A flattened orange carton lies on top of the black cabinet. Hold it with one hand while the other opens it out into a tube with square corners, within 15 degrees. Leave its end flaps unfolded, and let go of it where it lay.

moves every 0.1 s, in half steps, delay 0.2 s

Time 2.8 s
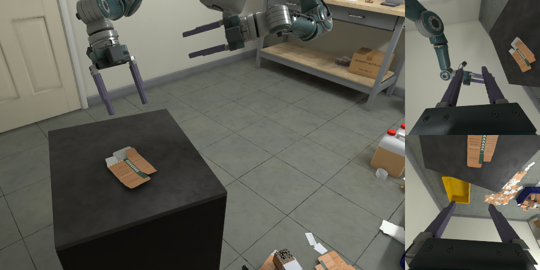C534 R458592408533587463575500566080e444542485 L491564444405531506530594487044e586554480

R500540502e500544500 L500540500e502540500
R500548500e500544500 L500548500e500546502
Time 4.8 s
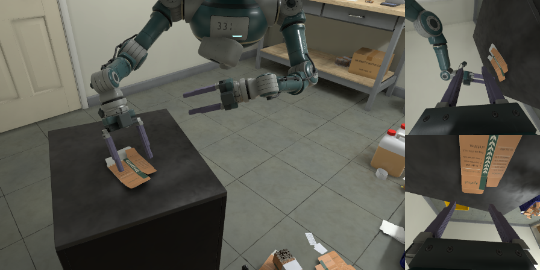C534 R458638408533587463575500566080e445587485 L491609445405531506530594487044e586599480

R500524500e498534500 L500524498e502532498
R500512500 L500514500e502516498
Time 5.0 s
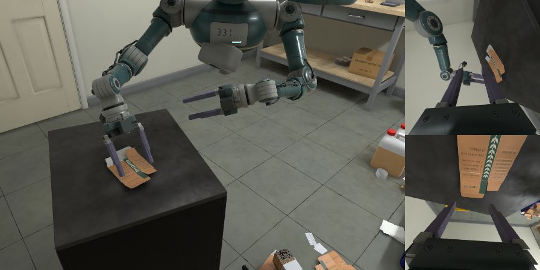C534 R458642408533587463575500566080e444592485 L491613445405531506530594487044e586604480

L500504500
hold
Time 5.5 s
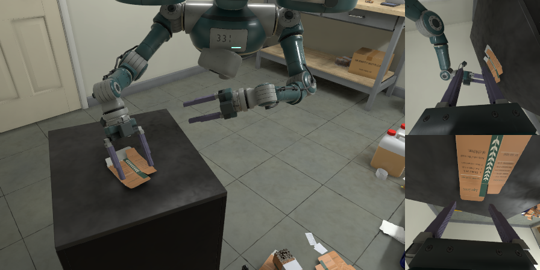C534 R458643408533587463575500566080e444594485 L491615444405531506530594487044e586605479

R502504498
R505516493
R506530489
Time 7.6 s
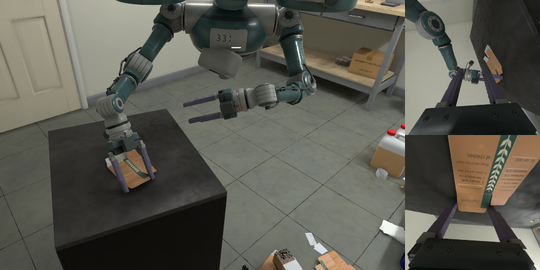C534 R459654406533587463575500566071e449595483 L491615444405531506530594487044e586605480

R500500498500500500497
hold
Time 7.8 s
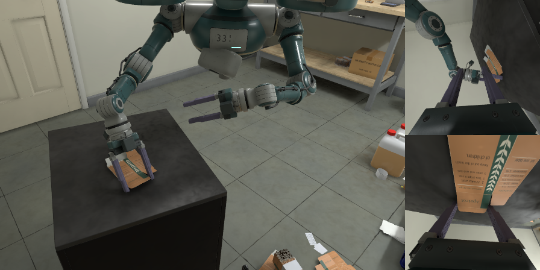C534 R459654406533587463575500566069e449595483 L491615444405531506530594487044e586605480

R500500500500500500497
hold
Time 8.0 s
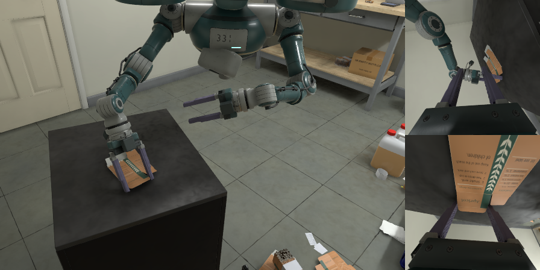C534 R459654406533587463575500566068e449595483 L491615444405531506530594487044e586605480

R500494502500498500500
R500476502500492500500
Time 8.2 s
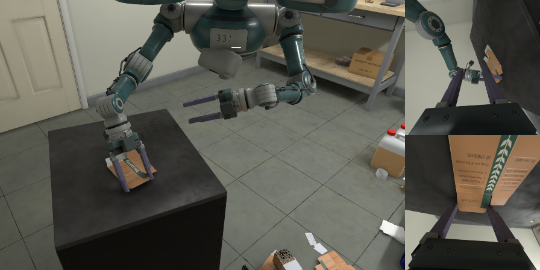C534 R459654406533587463575500566068e449595483 L491615444405531506530594487044e586605480

R503454505498484498500
R508434510492470493500
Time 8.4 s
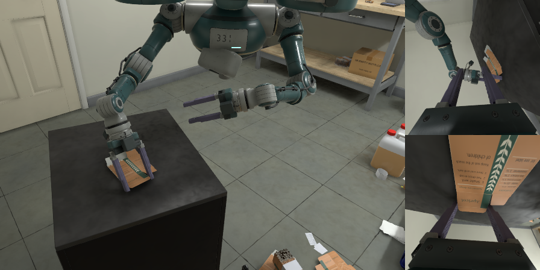C534 R459652406534587463574500567068e448594483 L491615444405531506530594487044e586605480

R514424519490460490500
R518422529488452484500
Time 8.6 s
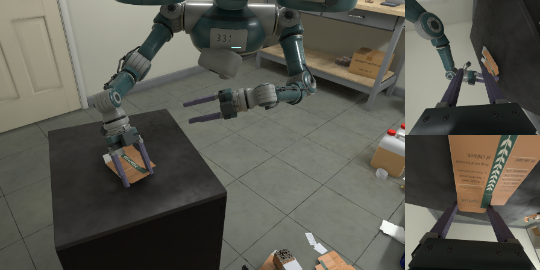C534 R460644408540585465565500576068e446593483 L491615444405531506530594487044e586605480

R525422540490448482500
R532426553491448477500
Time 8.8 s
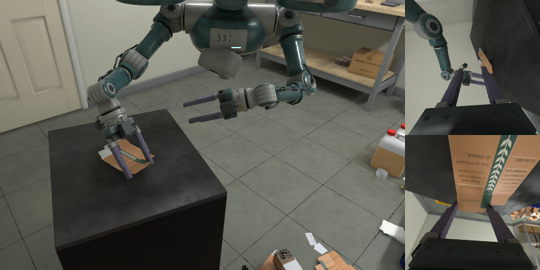C534 R461638410547582468555501584068e444591483 L491615444405531506530594487044e586605480

R534432562493450479496 L494502501
R535444568495452478508 L472508502
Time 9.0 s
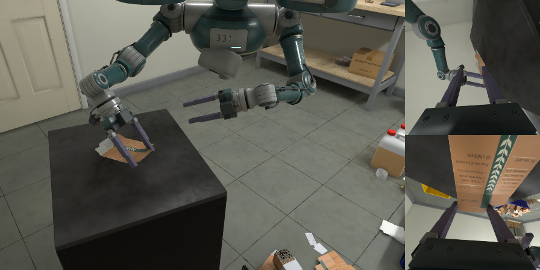C534 R464630415558577475539501592068e442589483 L491615444405531506530594487044e586605480

R534454566496458480500 L454514504
R528468555499468484500 L447516503
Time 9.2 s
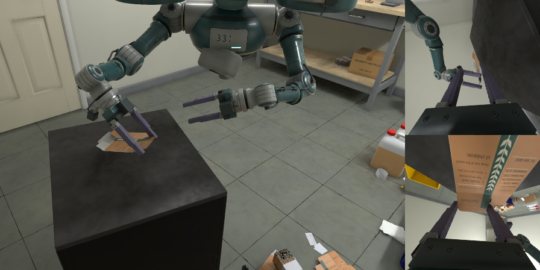C534 R468624421567573484523500597068e441589484 L489615445405531506530594487044e585606479

R524480544500476490500 L458514503
R513490524 L476508501
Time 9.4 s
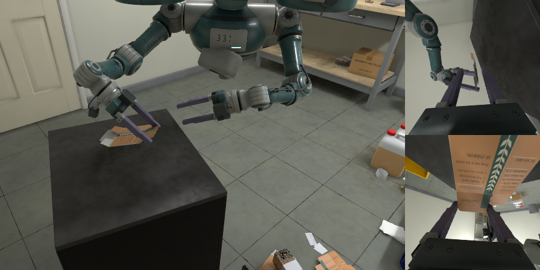C534 R470621427572569491512501599068e440590486 L483617445405531506530594487044e581606479

L492502500
hold
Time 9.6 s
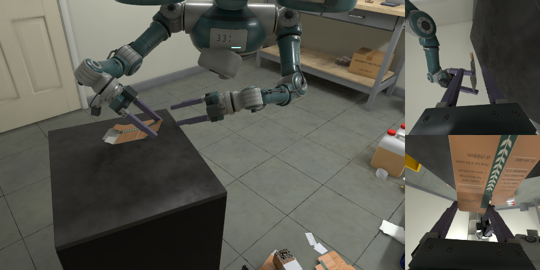C534 R472619430574567495506501600068e440590486 L480618445405531506530594487044e578606479

hold
hold
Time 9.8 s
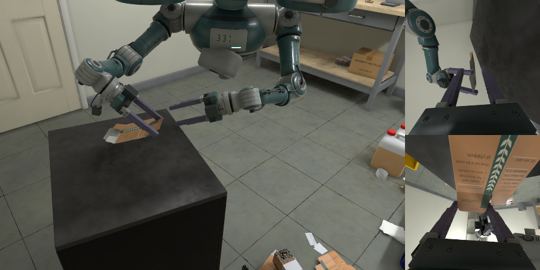C534 R472619430574567495506500600068e440590486 L480618445405531506530594487044e578606479

hold
L480506500500500502488
L459514500
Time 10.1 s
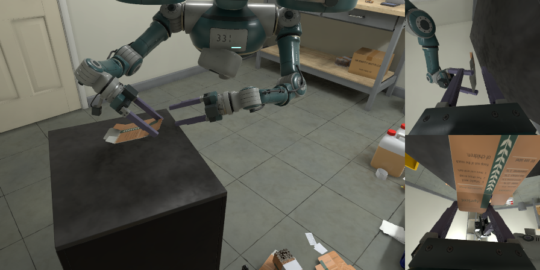C534 R472619430574567495506500600068e440590486 L480618445405531506530594487044e578606479

L442518504
L439518503
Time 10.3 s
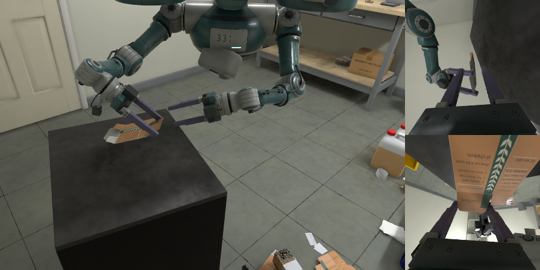C534 R472619430574567495506500600068e440590486 L476619445405530506529595487044e574606479

L446516503
L460514502
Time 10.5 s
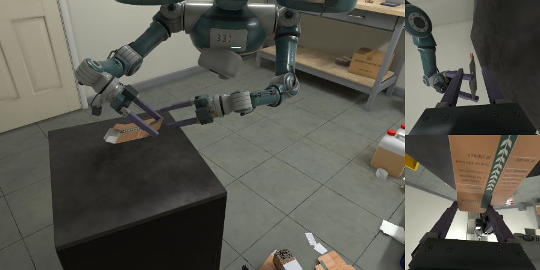C534 R472619430574567495506500600068e440590486 L470621446405530507529595487035e569606478

L478508501
hold
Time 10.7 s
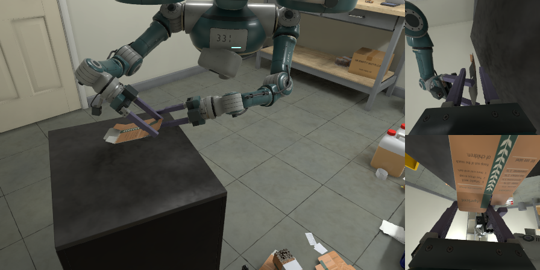C534 R472619430574567495506500600068e440590486 L465623446405530507529595487032e565605479

hold
hold
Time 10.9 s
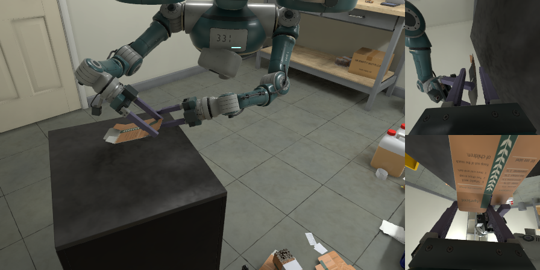C534 R472619430574567495506500600068e440590486 L465623446405530506529595487032e564605479

L500500500500500500468
hold
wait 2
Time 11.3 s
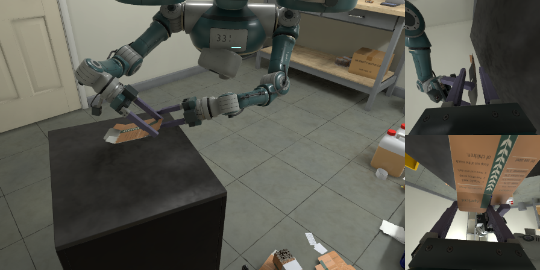C534 R472619430574567495506500600068e440590486 L465623446405530506529595487032e564605479

hold
hold
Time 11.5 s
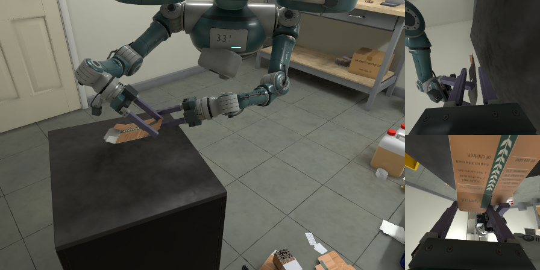C534 R472619430574567495506500600068e440590486 L465623446405530506529595487019e564605479

hold
hold
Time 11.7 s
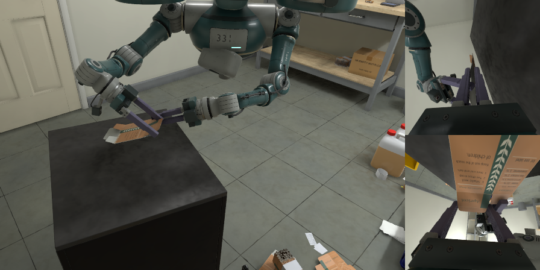C534 R472619430574567495506500600068e440590486 L465623446405530506529595487001e564605479

L500502500492502500500
L502506500480506500500
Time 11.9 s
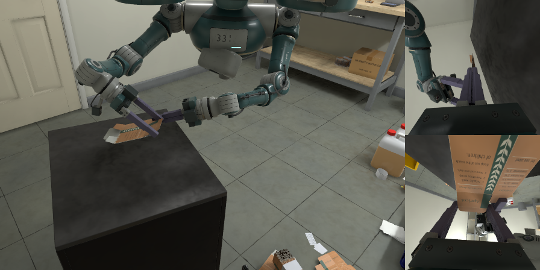C534 R472619430574567495506500600068e440590486 L465623446405530506529595487000e564605479

L503508497465512501500
L503510497453516502500
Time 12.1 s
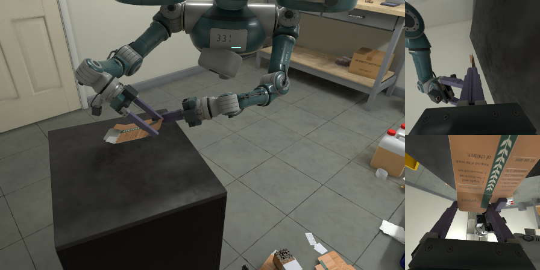C534 R472619430574567495506500600068e440590486 L465623446405531506529594481000e564605479

L503512495446516503500
L503512493444518504500
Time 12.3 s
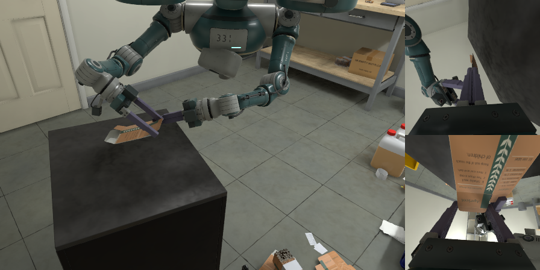C534 R472619430574567495506500600068e440590486 L465624446405531507527590465000e564605479

L502512491442518504500
L502510491442518504500
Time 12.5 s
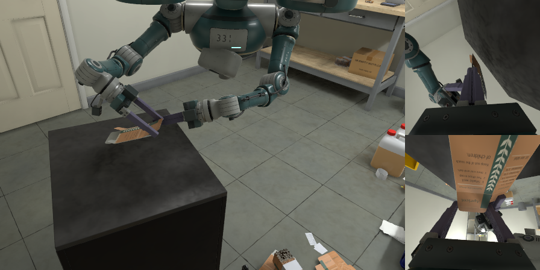C534 R472619430574567495506500600068e440590486 L466625445405531506523581447000e563605479

L502510489442518504500
L504510489441518502500
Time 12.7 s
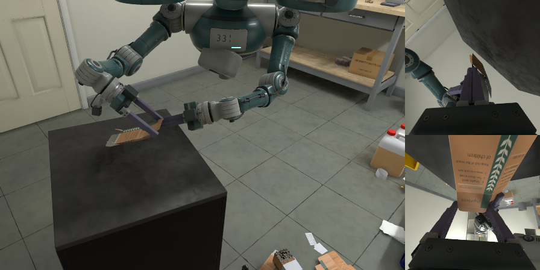C534 R472619430574567495506500600068e440590486 L466626444405530506517569430000e563605479

L503508487441518502500
L501506485442518504500
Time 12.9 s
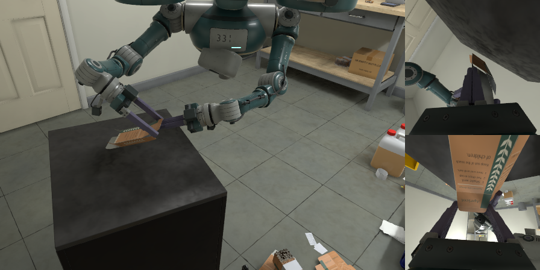C534 R472619430574567495507500600068e440590486 L466627443405530506512554416000e562605479

L499504486444518504500
L499504486444518504500
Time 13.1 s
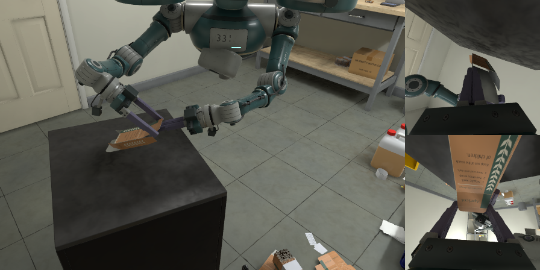C534 R472619430574567495507500600068e440590486 L466628442405531506505536407000e561604479

L499502488451516502500
L500502490462512502500
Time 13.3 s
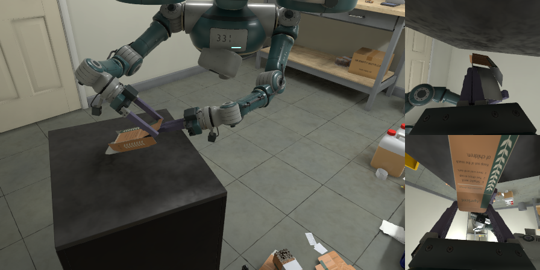C534 R472619430574567495506500600068e440590486 L466628440405530506499517401000e559603478

L501500494476506501500
L501500496490502500500
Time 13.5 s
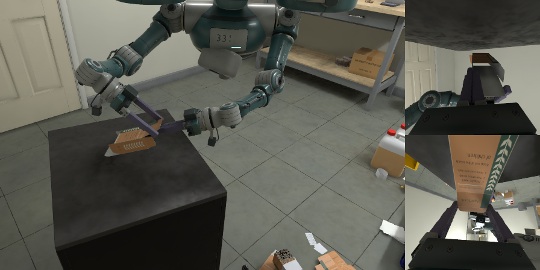C534 R472619430574567495506500600068e440590486 L466628439405531507494503400000e558602477

R500500502
L500500498500500500500
